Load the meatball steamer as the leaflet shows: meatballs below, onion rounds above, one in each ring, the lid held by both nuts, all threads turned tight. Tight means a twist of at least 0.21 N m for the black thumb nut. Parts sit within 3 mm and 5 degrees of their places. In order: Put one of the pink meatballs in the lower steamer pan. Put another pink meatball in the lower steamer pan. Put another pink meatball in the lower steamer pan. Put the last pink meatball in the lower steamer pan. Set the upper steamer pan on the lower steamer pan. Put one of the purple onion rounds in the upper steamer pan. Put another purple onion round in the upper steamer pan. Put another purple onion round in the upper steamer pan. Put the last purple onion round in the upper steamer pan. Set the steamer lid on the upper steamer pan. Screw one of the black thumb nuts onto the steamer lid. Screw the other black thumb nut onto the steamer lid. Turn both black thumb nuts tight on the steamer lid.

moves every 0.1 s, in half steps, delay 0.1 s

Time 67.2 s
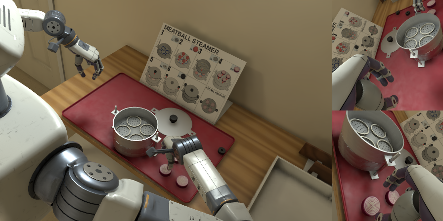C545 R527716405500600500483500599054t515513625i524582626m506582625r490540566l478539559e558650305 L448684473500600500400500501025t515473625i524433626m506433625r490460566l479461559e344627458

hold
R503534499500502500500
R503566499
R501574498
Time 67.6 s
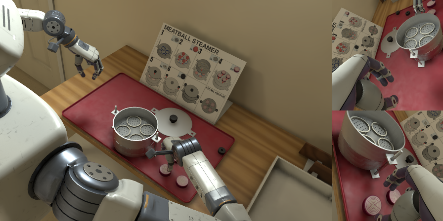C545 R527722404500600500484500599055t515512624i524582626m506582625r490540566l478539559e558653305 L448684473500600500400500501025t515473625i524433626m506433625r490460566l479461559e344627458

R500556500
R500530500
R500510500
hold
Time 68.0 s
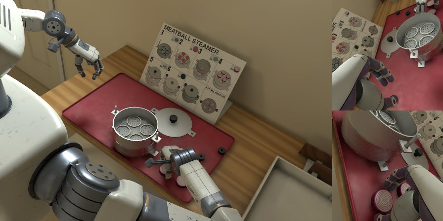C545 R527729404500600500484500599055t515512624i524582626m506582625r490540566l478539559e557656306 L448684473500600500400500501025t515473625i524433626m506433625r490460566l479461559e344627458

hold
Rt500506500i500489500m500489500
hold
Ri500494499m500495500
Rt501500500i500497499m500497500
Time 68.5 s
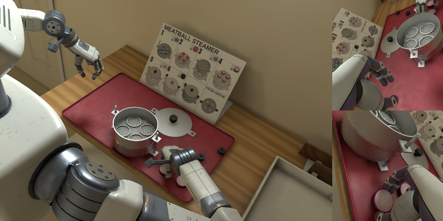C545 R527729404500600500484500599042t515516625i524573626m506573626r490540566l478539559e557656306 L448684473500600500400500501025t515473625i524433626m506433625r490460566l479461559e344627458

Rt500504499i500496499m500498499
Rt501509499i500494500m500496499r500500498l501501498
Rt501513498i499493499m500496498r500500497l501501497
Rm500496499
